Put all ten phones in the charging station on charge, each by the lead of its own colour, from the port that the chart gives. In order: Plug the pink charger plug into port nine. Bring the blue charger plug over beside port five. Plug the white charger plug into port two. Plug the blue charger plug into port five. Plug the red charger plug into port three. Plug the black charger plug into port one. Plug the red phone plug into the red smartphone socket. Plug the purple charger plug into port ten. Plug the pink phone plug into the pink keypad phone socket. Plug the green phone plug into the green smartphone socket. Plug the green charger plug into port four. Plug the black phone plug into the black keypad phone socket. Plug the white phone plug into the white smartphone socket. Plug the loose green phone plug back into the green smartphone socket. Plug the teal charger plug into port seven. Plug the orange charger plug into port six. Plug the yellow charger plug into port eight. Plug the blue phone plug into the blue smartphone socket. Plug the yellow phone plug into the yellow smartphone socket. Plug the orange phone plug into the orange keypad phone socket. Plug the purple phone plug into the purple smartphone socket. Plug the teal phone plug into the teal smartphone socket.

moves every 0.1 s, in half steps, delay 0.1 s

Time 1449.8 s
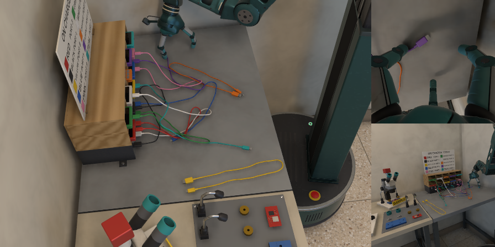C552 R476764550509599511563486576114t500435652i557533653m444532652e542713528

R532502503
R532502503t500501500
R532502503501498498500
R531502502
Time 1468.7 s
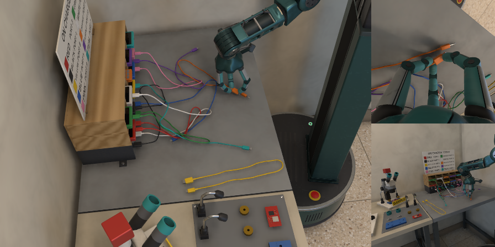C552 R524761489511599487503487401018t500490653i527516651m491505653e574684508

Rt500504497m508495495
Rt500505496m509495494
hold
hold
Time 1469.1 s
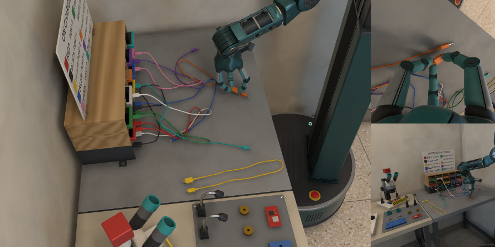C552 R524761489511599488503487401017t500491652i527516651m492505652e574684507

hold
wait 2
Rt500502501i495497501m502499500
Rt500503501m503498500
Rt500505500m505497500
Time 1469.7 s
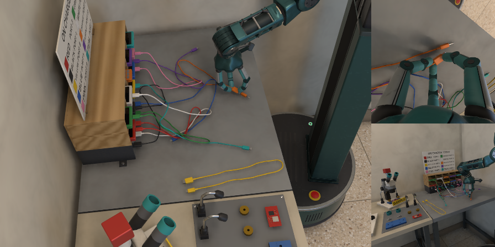C552 R524761489511599488503487401016t500490653i525514652m491505653e574684507

Rt500506499i495497501
Rt500507498m508496497
Rt500508495i495497501m508495495
Rt500506494i493496499m506496496
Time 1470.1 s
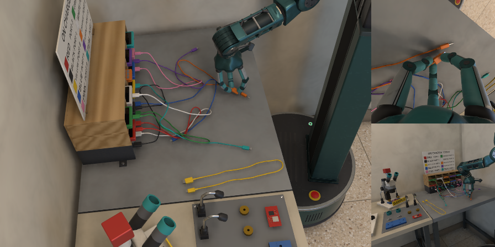C552 R524761489511599488503487401014t500491654i523513655m491505655e574684507

hold
hold
hold
hold
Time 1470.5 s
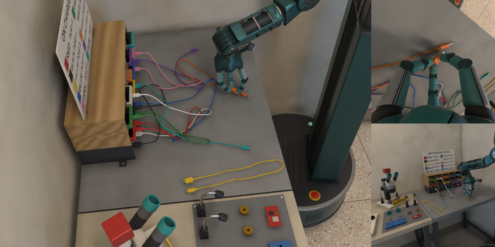C552 R524761489511599488503487401013t500491652i522513655m491505654e574684507

R510500472497496503500
R518498443493494504500
R523496427486490506500
R521494425479490509500
